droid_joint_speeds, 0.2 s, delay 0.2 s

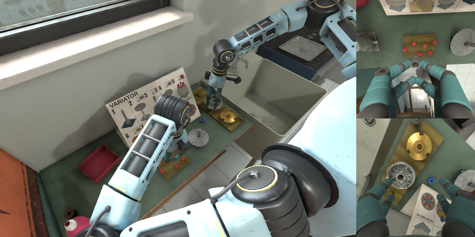R joints 113 23 -127 97 -70 61 114, 471 -91 117, 0 1 -100, -61 79 1, 91, tips 19 -54 131, 19 54 131, -19 54 131, -19 -54 131. L joints 45 68 -49 138 -102 100 -27, 333 229 143, 0 0 -100, 0 -100 0, 11, tips 19 13 130, 19 -14 130, -19 -5 127, -19 5 127. Torso joints 655. Base. Camera 99 391 684, 50 -38 -78, -59 -80 1

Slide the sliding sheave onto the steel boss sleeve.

[-0.13, 0.04, 0.05, -0.06, -0.07, -0.01, -0.08, 0.19, 0.000, 0.000, 0.000, 0.000, 0.000, 0.000, 0.000, 0.000, 0.000, 0.000, 0.000, 0.000, 0.83, -0.72, -0.80, -0.40, 0.13, -0.10, 0.56, 1.00, 0.000, 0.000, 0.000, 0.000, 0.000, 0.000, 0.000, 0.000, 0.000, 0.000, 0.000, 0.000, -0.006, 0.000, 0.000, 0.00]
